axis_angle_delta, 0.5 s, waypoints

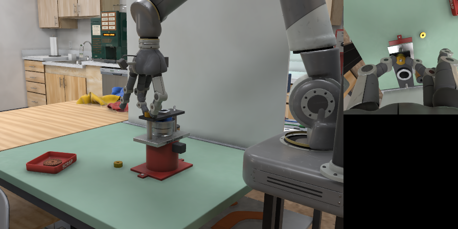R 500 109 205, 0 0 -100, 98 -20 0, 20, tips 0 -23 176, 30 106 172, 0 21 178, -30 101 174. Camera -218 831 415, 64 -74 -22, -75 -66 1

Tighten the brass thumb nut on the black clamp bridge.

position: 0.1 -0.1 0.1; rotation: 0.00 0.00 -1.00 43.9; gripper: 2.5; thumb: 0.0 -0.4 0.0; index: 0.0 0.1 0.0; middle: 0.0 0.3 0.0; ring: 0.0 0.0 0.0
